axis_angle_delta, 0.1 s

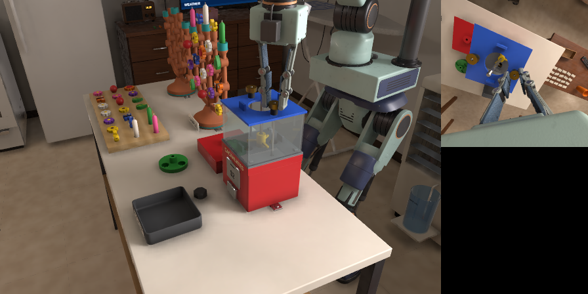R 551 229 273, 0 1 -100, -47 88 0, 23. Base. Camera 1033 771 578, -46 -73 -51, -84 55 -3

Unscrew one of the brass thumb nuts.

position: 0.1 -0.1 0.0; rotation: -0.01 -0.01 1.00 27.0; gripper: 1.2
base: 0.0 0.0 0.0
